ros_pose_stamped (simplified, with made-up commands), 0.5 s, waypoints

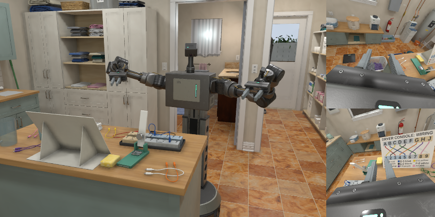R 626 -297 371, 88 32 -34, 35 -94 0, 22. L 705 530 373, 91 -23 -34, -24 -97 0, 50. Base. Camera 1962 681 631, -87 -42 -25, -43 90 0
right_pose: {position: {x: 0.6257, y: -0.2973, z: 0.3714}, orientation: {x: -0.807, y: -0.144, z: -0.564, w: 0.100}}
right_gripper: {position: 0.0225}
left_pose: {position: {x: 0.7051, y: 0.5296, z: 0.3735}, orientation: {x: 0.812, y: -0.101, z: 0.570, w: 0.068}}
left_gripper: {position: 0.0497}
base: {forward: 0.0000, left: 0.0000, turn_left: 0.000}

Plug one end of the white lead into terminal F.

right_pose: {position: {x: 0.6253, y: -0.2972, z: 0.3712}, orientation: {x: -0.807, y: -0.146, z: -0.563, w: 0.100}}
left_pose: {position: {x: 0.7056, y: 0.5288, z: 0.3733}, orientation: {x: 0.813, y: -0.101, z: 0.570, w: 0.068}}
base: {forward: 0.0000, left: 0.0000, turn_left: -0.049}
